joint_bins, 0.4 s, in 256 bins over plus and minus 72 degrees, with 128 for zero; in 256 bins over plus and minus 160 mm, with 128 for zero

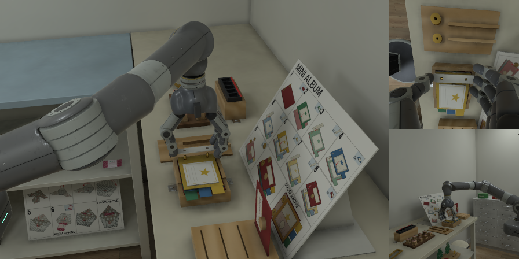R joints 15 66 87 83 -101 109 24, 597 299 77, 1 0 -100, 99 16 1, 91, tips 0 -59 176, 30 51 178, 0 55 178, -30 50 178. Torso joints 654. Base. Camera 612 -726 746, -1 86 -52, 100 0 -3

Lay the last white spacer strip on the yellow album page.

129 129 128 129 128 127 128 127 128 128 128 128 128 128 128 128 128 128 128 128 128 128 128 128
